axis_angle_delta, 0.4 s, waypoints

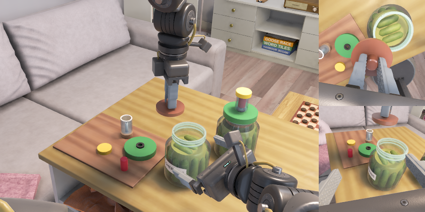R 565 -16 920, 9 95 -31, 95 2 32, 110. L 607 146 968, 0 0 -100, -38 -93 0, 19. Camera 132 -455 1429, 50 68 -53, 81 -58 2

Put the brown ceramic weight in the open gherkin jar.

right position: 1.0 0.6 -2.0; rotation: 0.66 0.40 -0.64 18.4
left position: 2.2 -4.3 0.3; rotation: -0.01 -0.10 -1.00 4.0; gripper: 0.0
